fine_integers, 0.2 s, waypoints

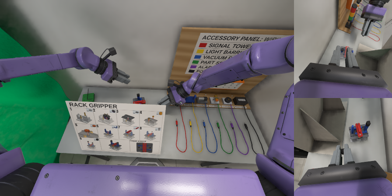R 427 -65 990, -15 68 -71, 98 22 0, 12. L 517 115 1086, 14 -69 -71, -98 -21 1, 20. Base. Head 1 58. Camera 120 1 1538, 54 1 -84, 3 -100 0
42733,-6523,98958,-15355,-19259,-6291,1219,51731,11466,108649,19630,-15873,8089,2018,0,0,0,260,10044

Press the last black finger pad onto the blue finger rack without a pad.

45485,-447,99951,-15335,-19231,-6371,0,51747,11574,108632,19621,-15866,8093,2018,0,-5,0,267,10038
